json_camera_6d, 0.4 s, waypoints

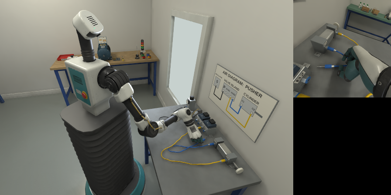R 374 302 1088, 40 72 56, 18 54 -82, 7, tips 18 31 106, 18 63 108, 6 43 74, -10 41 66, -21 39 60. Base. Camera 892, -1 -83 -55
{"arm": {"position": [0.374, 0.302, 1.088], "rotation": [0.899, -0.430, -0.082, 0.183, 0.539, -0.822], "gripper": 0.007, "thumb": [0.018, 0.031, 0.106], "index": [0.018, 0.063, 0.108], "middle": [0.006, 0.043, 0.074], "ring": [-0.010, 0.041, 0.066], "little": [-0.021, 0.039, 0.060]}, "base": [0.000, 0.000, 0.000]}

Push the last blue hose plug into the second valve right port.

{"arm": {"position": [0.377, 0.302, 1.090], "rotation": [0.894, -0.441, -0.078, 0.196, 0.541, -0.818], "gripper": 0.007, "thumb": [0.018, 0.030, 0.106], "index": [0.018, 0.063, 0.108], "middle": [0.006, 0.043, 0.074], "ring": [-0.010, 0.040, 0.066], "little": [-0.021, 0.039, 0.060]}, "base": [0.000, 0.000, 0.000]}
